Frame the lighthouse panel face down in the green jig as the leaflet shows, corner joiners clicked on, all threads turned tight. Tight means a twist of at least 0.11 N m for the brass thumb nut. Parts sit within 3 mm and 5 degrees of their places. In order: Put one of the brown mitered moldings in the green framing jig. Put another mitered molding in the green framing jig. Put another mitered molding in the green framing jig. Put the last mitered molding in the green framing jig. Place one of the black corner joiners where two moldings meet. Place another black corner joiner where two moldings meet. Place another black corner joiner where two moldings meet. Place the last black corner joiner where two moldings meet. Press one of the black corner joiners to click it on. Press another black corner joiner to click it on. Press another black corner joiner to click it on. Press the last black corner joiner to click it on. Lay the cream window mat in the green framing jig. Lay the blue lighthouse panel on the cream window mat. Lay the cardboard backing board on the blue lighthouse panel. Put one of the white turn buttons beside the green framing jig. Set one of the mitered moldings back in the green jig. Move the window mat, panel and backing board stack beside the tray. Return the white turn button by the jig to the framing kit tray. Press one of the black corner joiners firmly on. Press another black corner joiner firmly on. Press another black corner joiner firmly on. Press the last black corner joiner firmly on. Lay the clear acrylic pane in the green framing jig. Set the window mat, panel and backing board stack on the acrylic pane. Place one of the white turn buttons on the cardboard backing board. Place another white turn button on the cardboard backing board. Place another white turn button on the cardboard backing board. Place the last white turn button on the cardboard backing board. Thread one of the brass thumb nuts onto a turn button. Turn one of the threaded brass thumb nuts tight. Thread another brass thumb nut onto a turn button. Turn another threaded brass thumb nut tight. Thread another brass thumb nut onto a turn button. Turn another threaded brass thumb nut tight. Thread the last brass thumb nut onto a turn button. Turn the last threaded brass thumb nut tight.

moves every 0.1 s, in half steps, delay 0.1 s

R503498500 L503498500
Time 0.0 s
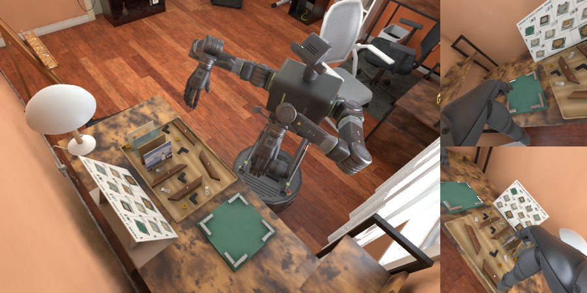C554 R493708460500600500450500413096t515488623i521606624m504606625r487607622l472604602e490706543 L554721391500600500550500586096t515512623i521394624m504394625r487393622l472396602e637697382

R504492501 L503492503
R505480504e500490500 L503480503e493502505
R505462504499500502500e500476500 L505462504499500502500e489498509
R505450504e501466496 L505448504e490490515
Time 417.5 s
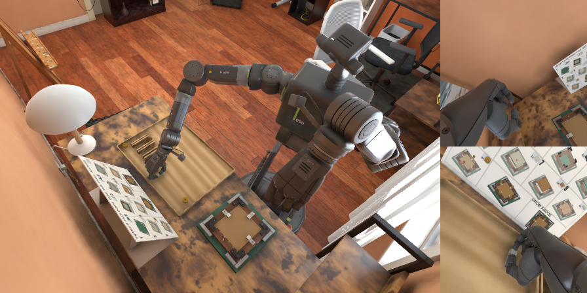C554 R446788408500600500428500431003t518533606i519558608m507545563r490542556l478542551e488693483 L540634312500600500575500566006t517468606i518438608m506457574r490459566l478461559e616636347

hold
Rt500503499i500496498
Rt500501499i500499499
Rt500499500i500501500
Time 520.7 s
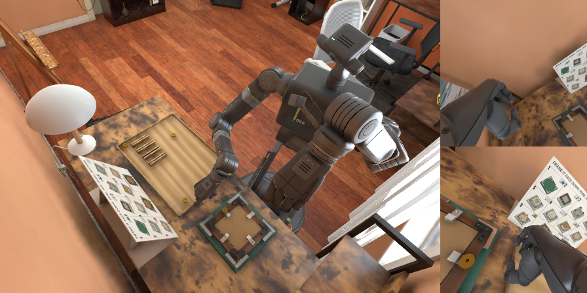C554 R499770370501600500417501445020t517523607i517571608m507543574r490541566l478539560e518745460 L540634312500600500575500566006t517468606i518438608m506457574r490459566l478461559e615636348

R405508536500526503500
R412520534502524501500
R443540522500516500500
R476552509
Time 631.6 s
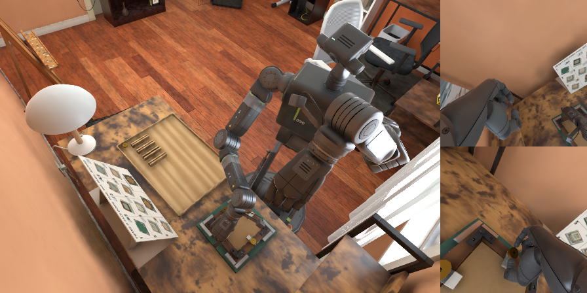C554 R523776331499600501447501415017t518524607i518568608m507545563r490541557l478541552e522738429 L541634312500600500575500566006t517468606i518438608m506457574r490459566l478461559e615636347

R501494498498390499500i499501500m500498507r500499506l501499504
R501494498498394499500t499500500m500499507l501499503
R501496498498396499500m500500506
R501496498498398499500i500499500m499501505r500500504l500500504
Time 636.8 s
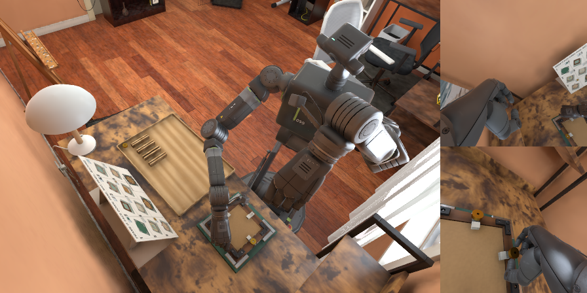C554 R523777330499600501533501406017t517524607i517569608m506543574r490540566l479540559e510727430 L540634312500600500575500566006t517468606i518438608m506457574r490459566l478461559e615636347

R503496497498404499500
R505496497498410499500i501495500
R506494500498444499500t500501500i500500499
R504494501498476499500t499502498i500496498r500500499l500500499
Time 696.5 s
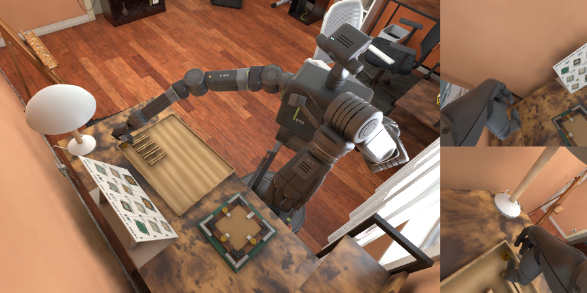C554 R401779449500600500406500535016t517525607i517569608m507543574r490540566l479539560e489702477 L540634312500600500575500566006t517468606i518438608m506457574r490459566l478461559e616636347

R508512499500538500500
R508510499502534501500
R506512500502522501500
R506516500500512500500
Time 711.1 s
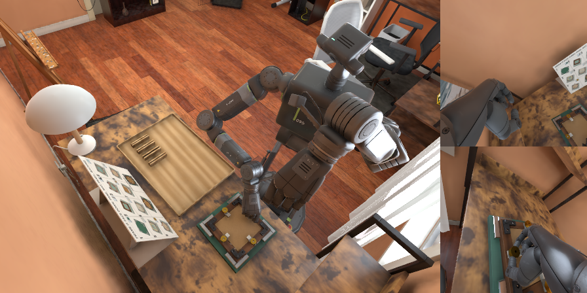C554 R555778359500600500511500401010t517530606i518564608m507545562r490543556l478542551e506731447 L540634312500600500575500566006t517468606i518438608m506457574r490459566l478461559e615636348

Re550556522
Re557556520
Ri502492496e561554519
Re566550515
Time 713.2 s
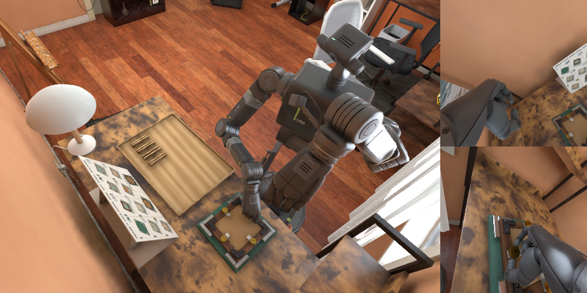C554 R555778359500600500511500401017t517525606i518569607m507544565r490542557l478541552e527751454 L541634312500600500575500566006t517468606i518438608m506457574r490459566l478461559e615636348

R502494501m500500506r500497504
R504486501t500500501m499500505r500498504l501498504
R504482501500478500500m499499504
R504488498500440500500l501499503
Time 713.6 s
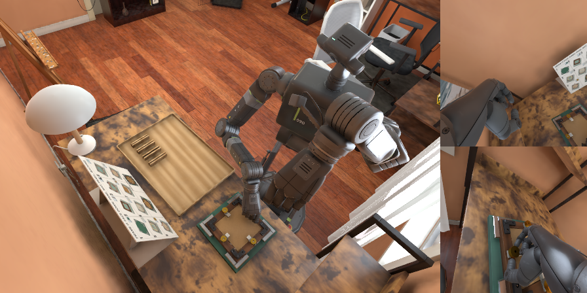C554 R555777359500600500512500401017t517524606i517569608m506544572r490539563l478539557e526750453 L541634312500600500575500566006t517468606i518438608m506457574r490459566l478461559e615636348

R501496498499410502500m500500501r500501502
R501498498500398500500e445452460
R501496498500396500500
R503496500500396500500
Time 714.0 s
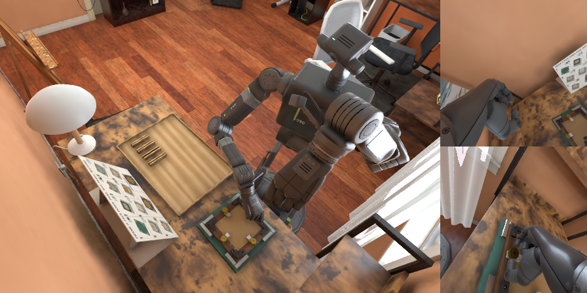C554 R555776359499600501566501425017t517524607i517569608m506544574r490540566l479539559e516741446 L540634312500600500575500566006t517468606i518438608m506457574r490459566l478461559e615636348

R506496500498394499500t501505500i501495500
R506498500501396498500
R504496501501416498500i500495500
R503496500500456500500t499498500
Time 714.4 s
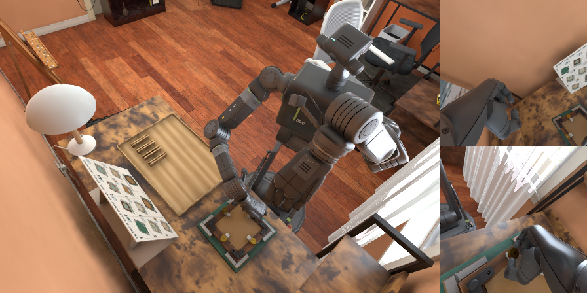C554 R556776358499600500599501487011t518528607i518565608m506544574r490540566l479539559e515733431 L541634312500600500575500566006t517468606i518438608m506457574r490459566l478461559e615636348

R502498501500486500500t499502498i500496498
Rt500506497i502493496m500500497r500500497l500500498
Rt500505498i501495497l501500497
Ri501494498m500500497r500500497
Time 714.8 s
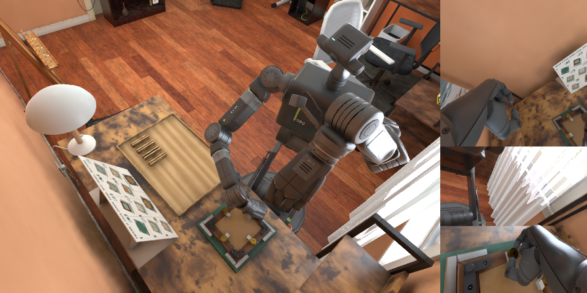C554 R556776358500600500600500499010t517528606i518564608m506544572r490540564l479539558e515733430 L541634312500600500575500566006t517468606i518438608m506457574r490459566l478461559e615636348

R502498501500508500500m500500497r500500497l501501497
R502498501500544500500m500500497
R500498503500584500500m500500497r500500497l500500498
R499498502500608500500t501504498m500500497r500501497l500500498e499540587
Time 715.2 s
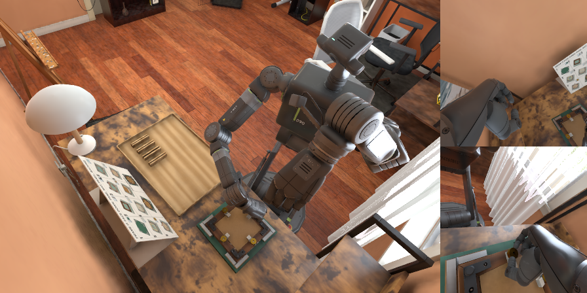C554 R556776358500600500599500488010t517529606i518564608m506544569r490540561l479540555e515734432 L541634312500600500575500566006t517468606i518438608m506457574r490459566l478461559e615636348

R499498504500614500500t501506498i501492497m500500497l500500498
R500498503498616499500t501507497i502491496m500500497r500501498l500501498
R500498503498614499500t501508497i502490495r500501498e544548559
R500500503498612499500t501509496i502489494m500501498l500501499
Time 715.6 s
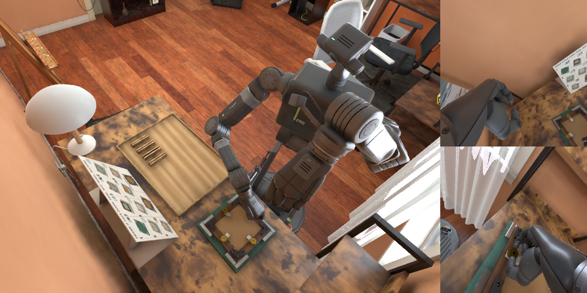C554 R555776359500600501563501423010t517529607i518564609m506544565r490541558l479540552e516741448 L541634312500600500575500566006t517468606i518438608m506457574r490459566l478461559e615636347

R502500504500616500500t501510496i502488494r500501499l500501499
R502498504499616502500r499501499
R502500504502614501500r499501499e604548484
R502500504502616501500r500501499e588530463
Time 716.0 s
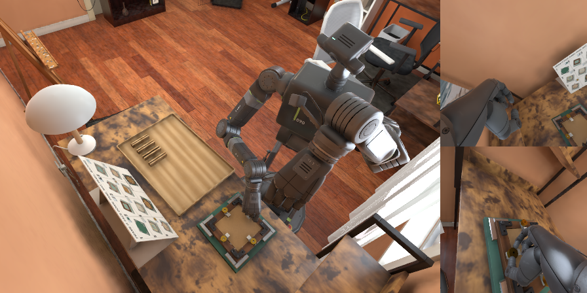C554 R555776359501600500481500402010t517529607i519564609m506545563r490542556l478541551e536754452 L541634312500600500575500566006t517468606i518438608m506457574r490459566l478461559e615636347

R502500504502608501500t501507497i501491495
R503500503500572503500t500503499i500497499
Rt500499500i500501500r500499500
Rt500498500i500501500
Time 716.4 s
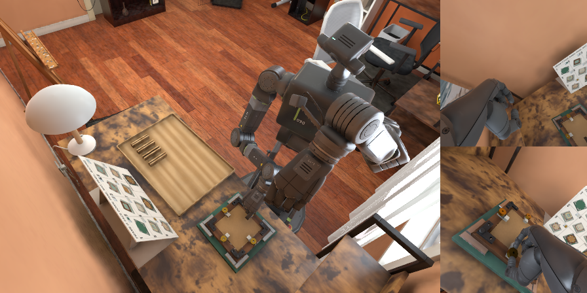C554 R555776359500600500430500428010t517529607i518564609m506545563r490543556l478542551e547757446 L541634312500600500575500566006t517468606i518438608m506457574r490459566l478461559e615636347

R502498501500500500500t500497500i500502500
R502498501t500497501i500502500
Rt500497500i500504500
Rm500499503r500499502l500499501
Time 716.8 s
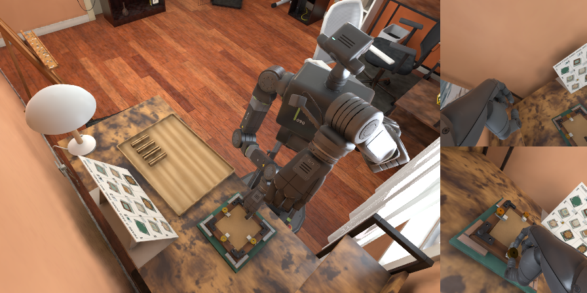C554 R555776359500600500428500430014t517526607i518566609m506545563r490542556l478542551e548757446 L541634312500600500575500566006t517468606i518438608m506457574r490459566l478461559e615636347

Ri499502499m500500506r500499503l501497503
Rm500500506r500499507l501498505
R499498502500494500500m500500506
R500498500500458500500m500499505r500499504l500500502
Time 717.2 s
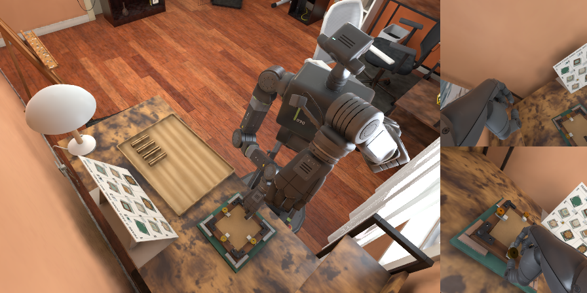C554 R555776359500600500428500430017t517524606i518569608m506544569r490540561l479539555e548757446 L541634312500600500575500566006t517468606i518438608m506457574r490459566l478461559e615636347

R500498500500416500500m500499504r500500502l500500502e412480534
R500498500499392502500m500500502r500500502
R500496500500386500500l500500502
R501496498498386499500r500500502
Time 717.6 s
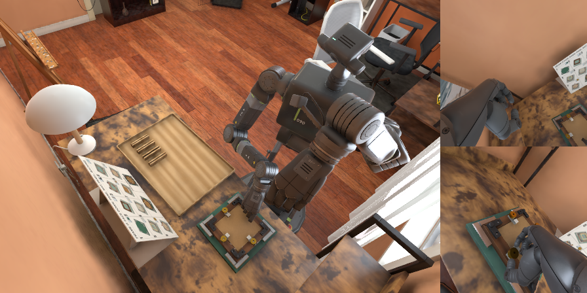C554 R555776359499600501467500405017t517524606i517570608m506543574r490540564l479539557e535754451 L541634312500600500575500566006t517468606i518438608m506457574r490459566l478461559e615636347

R501496498498386499500l500500502
R504496498498386499500
R504496498500386497500
R504496498500384497500e463448442
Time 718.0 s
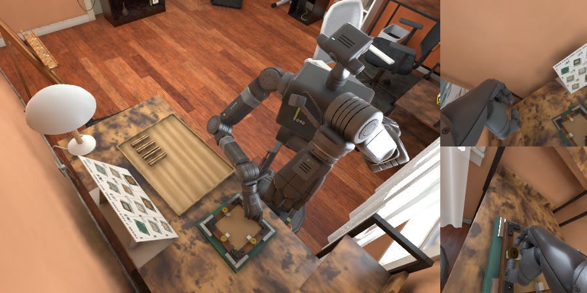C554 R555776359498600501543501410017t517524606i517570608m506544574r490540566l478539559e516742450 L540634312500600500575500566006t517468606i518438608m506457574r490459566l478461559e615636347

R503496500500384497500t500503500i500497500
R506496500498386499500t500505500i500495500
R506498500500394500500i500495500
R506496500501430498500i500495500
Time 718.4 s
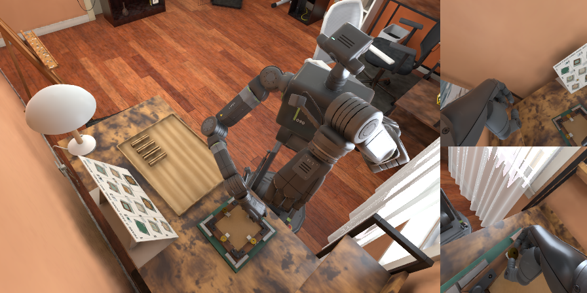C554 R556776359499600500597501476012t517528607i517566608m506544574r490540566l478539560e512731433 L540634312500600500575500566006t517468606i518438608m506457574r490459566l478461559e615636347

R504496498501468498500t500497500i501495500
Rt500499499i501498499
R502498501t500505498i501495497m500500498r500500498l501500498
R500498503t500510496i501492495m500500497r500500497
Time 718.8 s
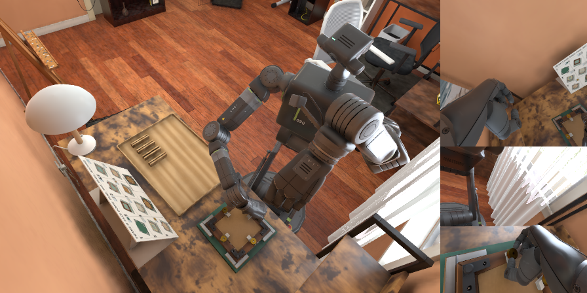C554 R556776358500600500600500498012t518527606i518563608m506544574r490540566l478539560e513730429 L541634312500600500575500566006t517468606i518438608m506457574r490459566l478461559e616636347

R500498503500524500500t500511496i501491495m500500497r500500497l501501497
R500498503500564500500t501512495i502489495m500500497r500500497
R499498502500598500500m500500497r500500497l501500498
R499500502500612500500m500500497r500500497l500500498
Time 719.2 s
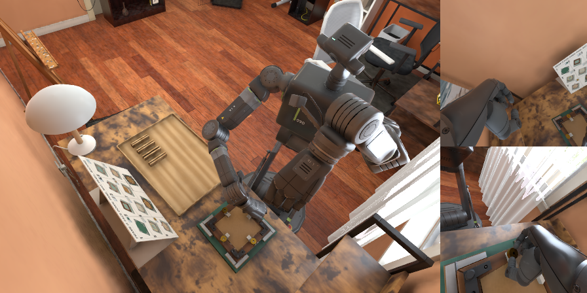C554 R556776358500600500596500471010t517529607i518563608m506544570r490540562l479540556e511733438 L541634312500600500575500566006t517468606i518438608m506457574r490459566l478461559e616636347

R500500503498616499500m500500497r500500497l500500498
R500500503498614499500e526548565
R500500503500614500500m500500497r500501497l500501498
R500500503500614500500
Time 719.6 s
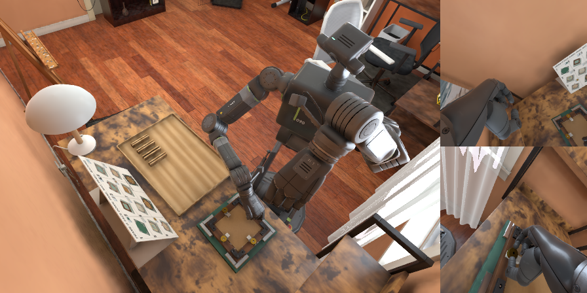C554 R555776359500600500556500417010t517529607i518564608m506544566r491540559l479540554e512738448 L541634312500600500575500566006t517468606i518438608m506457574r490459566l478461559e615636347

R502500504500616500500
R502500504500616500500t502510495m500501498r499501499l500501498
R502500504500616500500
R502500504500614503500
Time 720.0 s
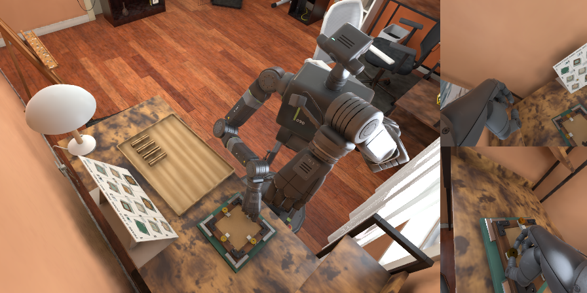C554 R555776359501600500472500404010t517529607i518564608m506544563r490541557l478541552e533753450 L541634312500600500575500566006t517468606i518438608m506457574r490459566l478461559e615636348

R503500503500592503500t501505498i501494498
R503500503502550501500t499500500i500499500m500499501l500500501
Rt500499500i500501500r501500500
Rt500498500i500502500
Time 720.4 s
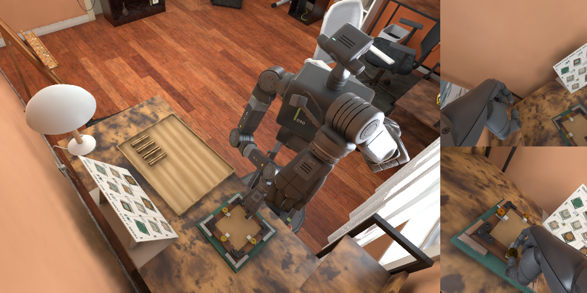C554 R555776359500600500428500430010t517529607i518564608m506544563r490542557l478542551e546756445 L541634312500600500575500566006t517468606i518438608m506457574r490459566l478461559e615636348

Rt500497501i500502500
Rt500497500i500503500
Rt500497500i500503500
Rm500500503r499499502l501499502
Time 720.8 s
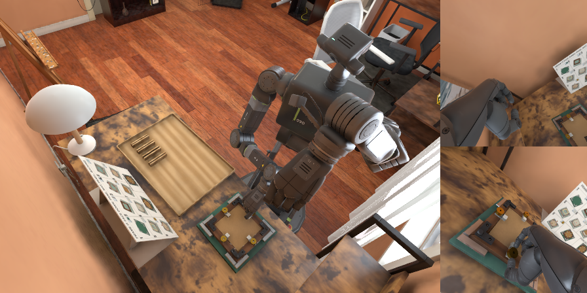C554 R555776359500600500428500430015t517525607i518567608m506544564r491542557l478542552e546756445 L541634312500600500575500566006t517468606i518438608m506457574r490459566l478461559e615636348

Ri499502500m500500506r499499504l501498503
Rt500500499m500500506l500500503
R500498500500478500500m500500506r500501504l500499504
R501498498499436502500m500500505r500500504l500499504
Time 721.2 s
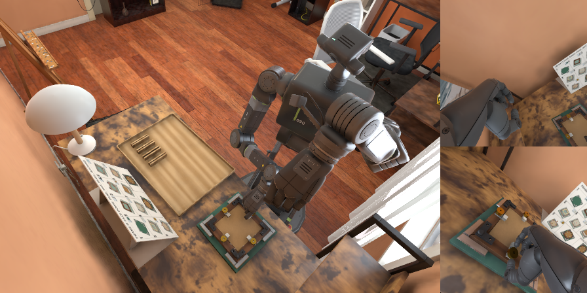C554 R555776359500600500429500430017t517524606i517569608m506544570r490541561l478540555e545756446 L541634312500600500575500566006t517468606i518438608m506457574r490459566l478461559e615636348

R498498499499402502500r500501503e399468539
R500498500500388500500i500499499r500500502
R500496500500386500500r500500502l501500501
R503498500498386499500
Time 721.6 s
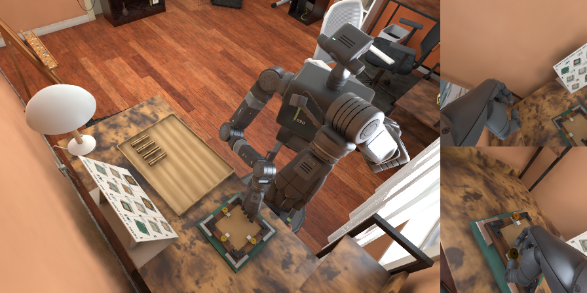C554 R555776359499600501477500403017t517524606i517569608m506544574r490541564l478539559e530751451 L541634312500600500575500566006t517468606i518438608m506457574r490459566l478461559e615636347

R503498500500386497500r500499501
R503496500500386497500
R501496498500386497500e456446451
R503496500498388499500
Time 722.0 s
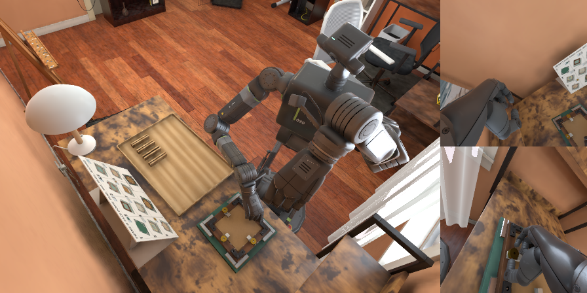C554 R555776359499600501561501421017t517524606i517569607m506544574r490540566l479539559e511736446 L540634312500600500575500566006t517468606i518438608m506457574r490459566l478461559e615636347

R506496500498386499500t500505500i500495500
R506496500500386500500
R506498500501410498500i500495500
R504498501501452498500t500499500i501495500
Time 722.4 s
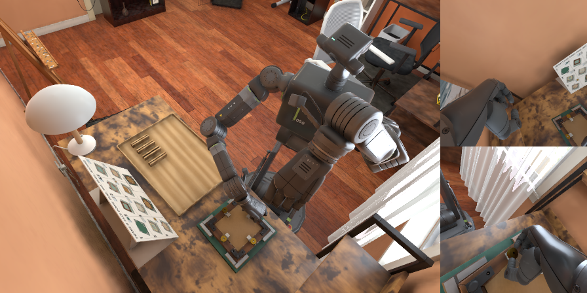C554 R556776358499600499597501477012t517528606i517565608m506544574r490540566l479539559e510730434 L540634312500600500575500566006t517468606i518438608m506457574r490459566l478461559e615636347

R503498503i500498499
Rt500504498i501495497m500500498r500501498l500500498
Rt500510497i501492496m500500497r500500497
R502498501500506500500i501493497m500500497r500500497l500500497
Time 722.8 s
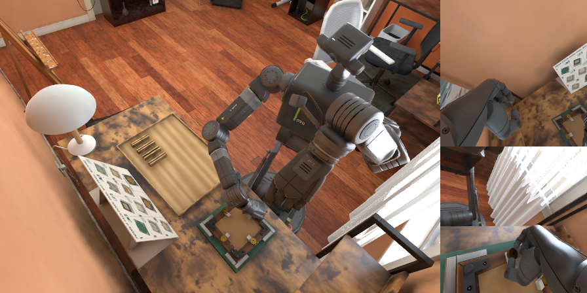C554 R556776358500600500600500498011t517528606i518563607m506544573r490540565l479539558e512729429 L541634312500600500575500566006t517468606i518438608m506457574r490459566l478461559e615636347

R502500501500542500500t501510496i502490496m500500497r500500497
R500500500500584500500t501511495i502489495m500500497r500500497l501501498
R499500502500608500500m500500497r500500497l501501498
R499500504500614500500m500500497r500500497l500501498
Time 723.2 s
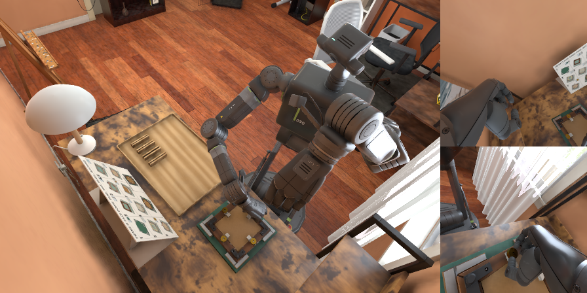C554 R556776358500600500593501462010t517529606i518564608m506544569r490540561l479540555e509732440 L541634312500600500575500566006t517468606i518438608m506457574r490459566l478461559e615636347

R499500504500616500500e513540570
R500500503498614499500m500500497r500501497l500500498
R500500503498614499500
R502500504500614500500m500501497l500501498
